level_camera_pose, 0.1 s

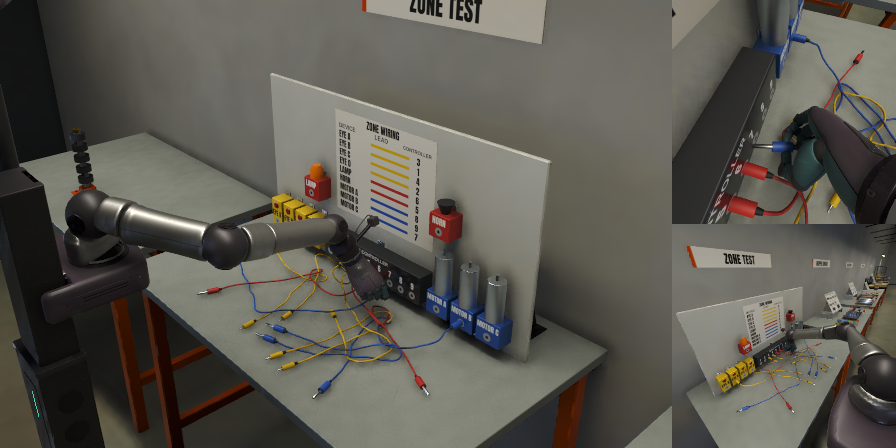R 89 1030 1643, 19 85 48, 56 31 -77, 2, tips 12 34 106, 19 57 108, 6 45 63, -10 44 55, -22 42 51. Base. Camera 1077, -1 45 89, 100 2 0
R522758661519585548556531423002t500500500i500500500m500500500r500500500l500500500 B500500500

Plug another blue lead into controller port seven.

R521758660519586548556531423000t505509496i502489494m500500499r500500501l500501499
